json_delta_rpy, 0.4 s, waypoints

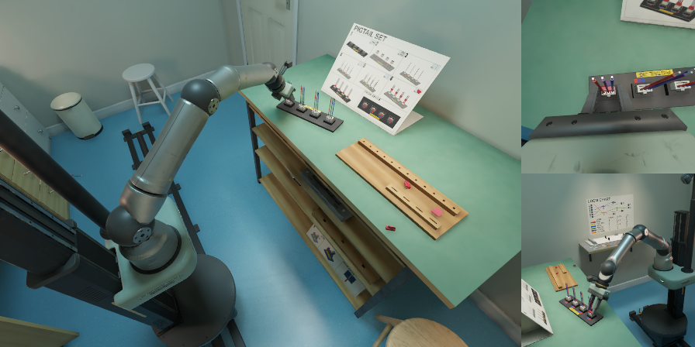R 770 333 51, 57 19 -80, 32 -95 0, 31. Base. Camera 223 -467 697, 26 58 -77, 87 -49 -8

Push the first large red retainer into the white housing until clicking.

{"arm": {"position": {"x": 7.5, "y": 1.5, "z": 3.1}, "rotation": {"roll": 0.0, "pitch": 0.0, "yaw": 0.5}}, "base": {"forward": 0.0, "left": -0.1, "turn_left": 0.0}}
